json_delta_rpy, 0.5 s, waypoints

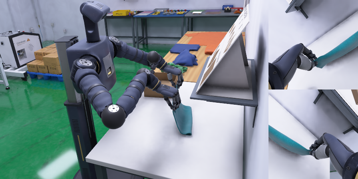R 491 -146 971, 21 0 -98, 98 0 21, 1, tips 14 36 125, 21 53 126, 4 52 126, -13 47 122, -27 49 109. L 493 96 971, 20 0 -98, -98 8 -20, 3, tips 16 -35 125, 22 -53 126, 4 -53 127, -13 -47 122, -27 -49 110. Base. Camera 573 -1215 1575, -23 88 -42, 97 22 -8

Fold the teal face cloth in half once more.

{"right": {"position": {"x": -32.0, "y": 0.5, "z": -28.1}, "rotation": {"roll": 0.3, "pitch": 7.3, "yaw": 0.0}, "grip": 0.00, "thumb": {"thumb_x": 2.6, "thumb_y": 14.3, "thumb_z": -4.5}, "index": {"index_x": -0.7, "index_y": -9.9, "index_z": -3.2}, "middle": {"middle_x": 0.3, "middle_y": -4.9, "middle_z": -2.2}, "ring": {"ring_x": 0.0, "ring_y": -0.1, "ring_z": 0.0}, "little": {"little_x": 0.1, "little_y": 0.0, "little_z": 0.0}}, "left": {"position": {"x": -32.4, "y": 0.4, "z": -28.4}, "rotation": {"roll": 0.0, "pitch": 7.5, "yaw": 0.0}, "grip": 0.00, "thumb": {"thumb_x": 0.4, "thumb_y": -12.6, "thumb_z": -4.6}, "index": {"index_x": -1.1, "index_y": 8.7, "index_z": -3.3}, "middle": {"middle_x": 0.7, "middle_y": 5.8, "middle_z": -2.9}, "ring": {"ring_x": 0.0, "ring_y": 0.2, "ring_z": -0.1}, "little": {"little_x": 0.1, "little_y": 0.0, "little_z": 0.0}}, "base": {"forward": 0.1, "left": 0.0, "turn_left": 0.0}}
